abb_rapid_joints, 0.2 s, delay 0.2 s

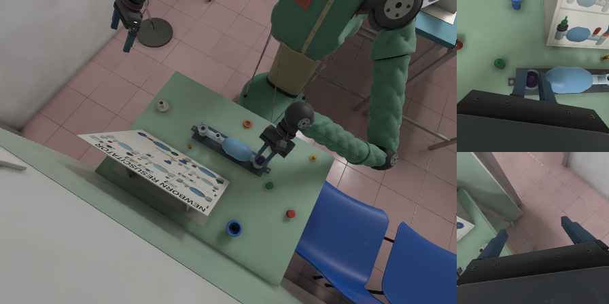R joints 21 70 -7 129 -131 96 59, 660 -524 978, 55 -27 -79, -43 -90 0, 110. L joints 42 40 -41 129 -146 97 49, 718 159 888, 62 -8 -78, -13 -99 0, 23. Torso joints 565. Base. Camera 981 138 1630, -28 -12 -95, -57 82 6
T_ROB_R: MoveAbsJ [21.1,70.0,-6.7,128.7,-131.1,95.7,58.8], vmax, fine, tool0;
T_ROB_R: g_MoveTo 110.0;
T_ROB_L: MoveAbsJ [42.1,39.6,-41.3,128.7,-145.8,96.7,48.9], vmax, fine, tool0;
T_ROB_L: g_MoveTo 23.2;
Set_torso [565.2];
Set_base [0.0,0.0,0.0];

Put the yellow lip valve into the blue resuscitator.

T_ROB_R: MoveAbsJ [20.9,70.0,-6.6,128.8,-131.2,95.7,58.8], vmax, fine, tool0;
T_ROB_L: MoveAbsJ [46.5,42.8,-44.2,131.1,-143.8,100.1,56.8], vmax, fine, tool0;
T_ROB_L: g_MoveTo 36.2;
Set_torso [566.1];
